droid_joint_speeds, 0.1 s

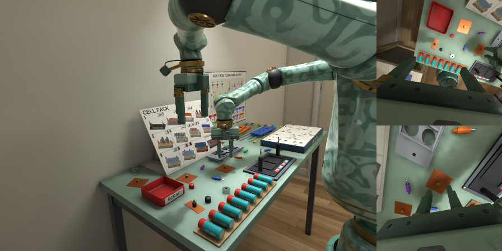R joints 92 13 -108 80 -114 84 -80, 500 -43 64, -2 1 -100, -84 -54 2, 36. L joints 124 45 -110 105 140 -103 88, 471 223 280, 0 0 -100, 0 -100 0, 110. Torso joints 326. Base. Camera 140 712 388, 57 -79 -22, -82 -58 -5

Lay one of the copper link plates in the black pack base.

[-0.06, -0.02, -0.02, -0.03, -0.03, -0.05, 0.03, 0.67, -0.37, 0.34, -0.09, 0.48, -0.64, 0.37, 0.02, 0.00, 0.000, 0.000, 0.000, 0.00]
